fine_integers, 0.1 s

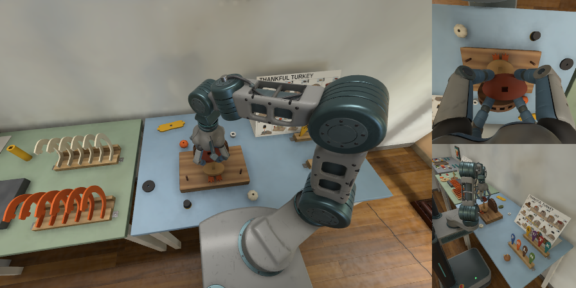R 366 131 194, 1 0 -100, 67 75 1, 64, tips 0 -39 157, 41 0 157, 0 43 157, -42 0 157. Base. Head -7 54. Camera 12 153 743, 58 -8 -81, -13 -99 0
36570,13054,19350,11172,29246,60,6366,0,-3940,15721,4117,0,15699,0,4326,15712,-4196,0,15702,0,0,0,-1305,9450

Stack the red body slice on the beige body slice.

36232,11888,19002,11867,29067,35,4861,0,-2859,15396,2679,0,15249,0,2753,15243,-2604,0,15244,-1,0,0,-1303,9447
